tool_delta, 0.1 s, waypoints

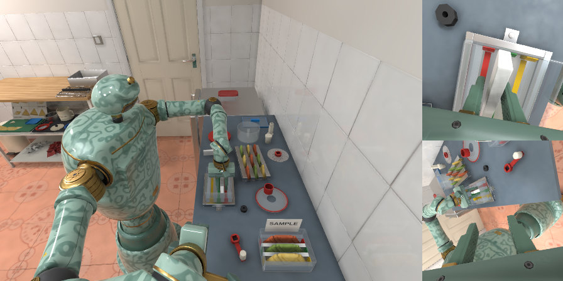R -40 483 261, 12 70 70, -14 71 -69, 46. L 22 741 645, 1 99 -14, -100 1 3, 26. Base. Camera 790, -2 59 80, 100 4 0

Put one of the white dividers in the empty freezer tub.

R500500501500499501500 L499500493500510500500 B500499500
